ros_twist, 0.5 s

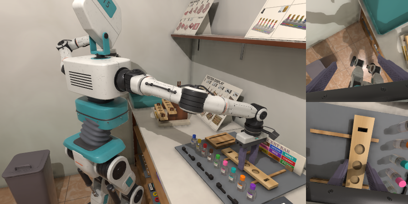R 216 -727 833, 0 -1 -100, -84 55 -1, 52. L 351 265 1116, 0 0 -100, 50 -86 0, 128. Base. Camera -590 -781 1407, 77 53 -36, 57 -82 -1

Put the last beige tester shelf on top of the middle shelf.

right_twist: {linear: {x: 0.022, y: 0.101, z: 0.119}, angular: {x: 0.01, y: 0.00, z: -0.04}}
right_gripper: {position: 0.042}
left_twist: {linear: {x: 0.000, y: 0.000, z: 0.000}, angular: {x: 0.00, y: 0.00, z: 0.00}}
left_gripper: {position: 0.128}
cmd_vel: {linear: {x: 0.000, y: 0.000}, angular: {z: 0.000}}
